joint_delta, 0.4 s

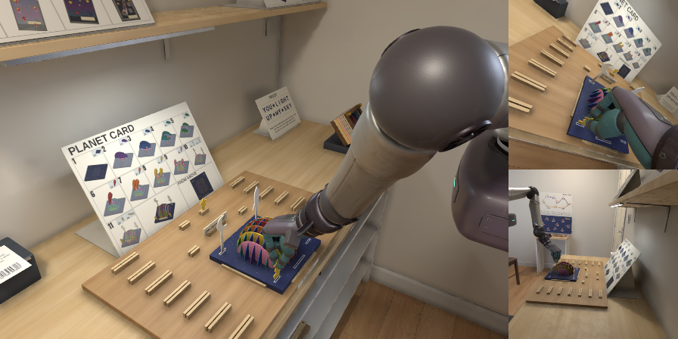R joints -68 82 -37 119 2 -31 73, 434 121 81, 4 -2 -100, 99 -15 4, 0, tips 15 39 124, 17 51 125, 7 44 64, -10 43 57, -22 41 52. Torso joints 886. Base. Camera 151 656 632, 48 -74 -48, -84 -55 1

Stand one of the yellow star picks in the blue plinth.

R500512504492509498500501t502509497i500496499m500500501r500500500l500500500 B500500500
